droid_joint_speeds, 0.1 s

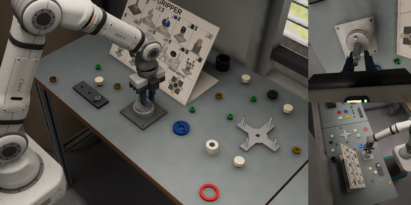R joints 15 20 113 0 47 -96, 513 -124 80, 0 1 -100, 99 -16 -1, 22. Torso joints 448. Base. Camera -183 -833 1068, 50 49 -71, 70 -72 0

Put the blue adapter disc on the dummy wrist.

[0.00, -0.19, -0.16, 0.00, 0.35, 0.00, 0.80, 0.000, 0.000, 0.000, 0.00]
